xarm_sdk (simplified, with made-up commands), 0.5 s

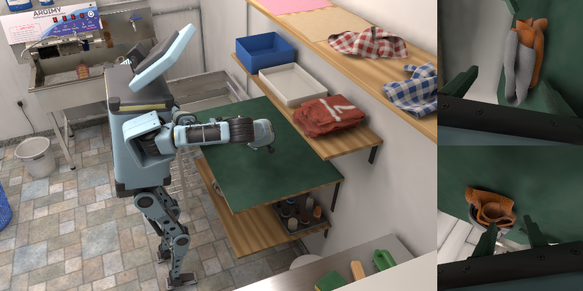R 493 -52 950, -1 69 -73, -75 -49 -45, 47. L 425 76 961, 97 0 -23, -23 -2 -97, 108. Base. Camera -31 -1358 2092, 20 75 -64, 95 -30 -5
right.set_servo_cartesian([493.1, -51.8, 949.9, -148.2, 31.1, -39.0])
right.set_gripper_position(361)
left.set_servo_cartesian([424.9, 75.9, 961.3, -103.5, -0.8, -89.7])
left.set_gripper_position(833)
base.move(0.0, 0.0, 0.0)

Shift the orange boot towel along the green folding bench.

right.set_servo_cartesian([484.0, -58.6, 942.5, -166.8, 33.1, -62.2])
right.set_gripper_position(337)
left.set_servo_cartesian([424.8, 76.1, 961.0, -103.6, -0.8, -89.7])
base.move(0.2, -0.1, 0.0)
